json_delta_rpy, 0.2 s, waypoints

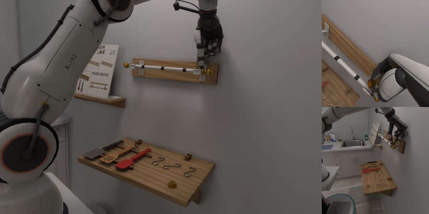R 752 40 463, 0 -1 -100, 92 39 0, 15, tips 13 39 176, 31 87 179, 9 63 99, -14 58 89, -31 58 80. Base. Camera -42 -453 448, 73 65 -20, 67 -74 7

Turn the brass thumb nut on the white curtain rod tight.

{"arm": {"position": {"x": 0.0, "y": -0.2, "z": 0.1}, "grip": 0.02, "thumb": {"thumb_x": -11.0, "thumb_y": 9.0, "thumb_z": 0.0}, "index": {"index_x": 9.0, "index_y": -9.0, "index_z": 0.0}, "middle": {"middle_x": 0.0, "middle_y": -0.1, "middle_z": -0.9}, "ring": {"ring_x": 0.0, "ring_y": 0.0, "ring_z": 0.2}, "little": {"little_x": 0.3, "little_y": 0.0, "little_z": 0.0}}, "base": {"forward": -0.1, "left": -0.1, "turn_left": 0.0}}
